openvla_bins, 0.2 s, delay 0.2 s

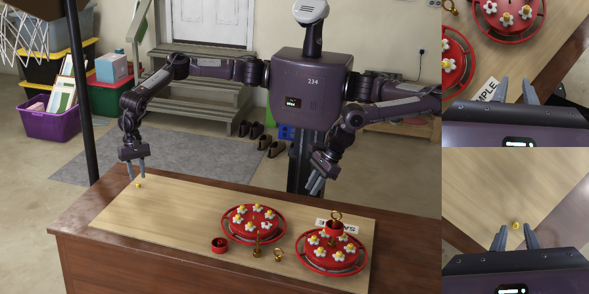R -312 107 1728, 8 95 29, -90 19 -39, 32. L 307 142 1565, -41 86 31, -28 -45 85, 28. Base. Camera 954, 1 -89 -46

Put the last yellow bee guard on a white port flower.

128 131 130 128 128 128 74 128 128 128 128 128 128 65 128 128 128
